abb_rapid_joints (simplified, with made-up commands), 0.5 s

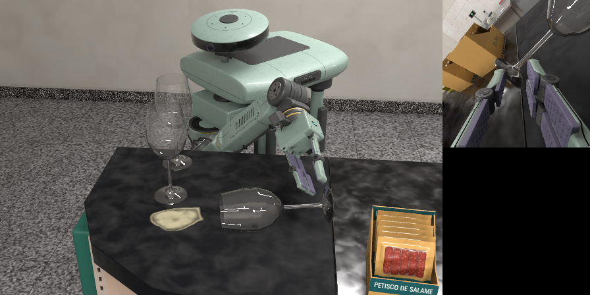R joints -50 113 -48 51 -142 77 78, 492 718 1356, 48 82 -31, 48 -54 -69, 26. Torso joints 598. Camera 1208 1377 1955, -53 -70 -48, -79 61 -2
MoveAbsJ [-49.8,112.7,-48.3,51.1,-142.1,76.9,77.7], v10, fine, tool0;
g_MoveTo 26.0;
Set_torso [598.4];

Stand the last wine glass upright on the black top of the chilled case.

MoveAbsJ [-49.5,111.4,-41.6,49.2,-140.0,77.7,92.3], v60, fine, tool0;
